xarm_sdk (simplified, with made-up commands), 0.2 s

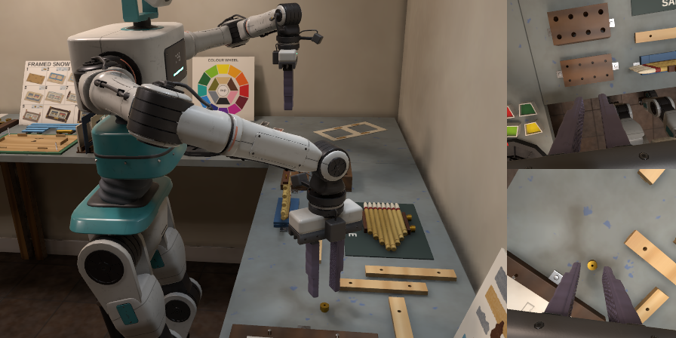R 493 -377 57, 0 0 -100, 89 46 0, 35. L 408 269 249, 0 0 -100, -4 -100 0, 24. Base. Camera 447 -1201 628, -9 92 -37, 100 9 -3
right.set_servo_cartesian([492.7, -377.2, 56.9, 179.9, 0.1, 117.1])
right.set_gripper_position(232)
left.set_servo_cartesian([408.0, 269.1, 249.2, 180.0, 0.0, -2.3])
left.set_gripper_position(159)
base.move(0.0, 0.0, 0.0)

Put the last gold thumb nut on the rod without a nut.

right.set_servo_cartesian([493.7, -377.1, 35.9, 179.9, 0.1, 117.1])
left.set_servo_cartesian([408.3, 268.8, 249.3, 180.0, 0.0, -2.3])
base.move(0.1, 0.0, 0.0)
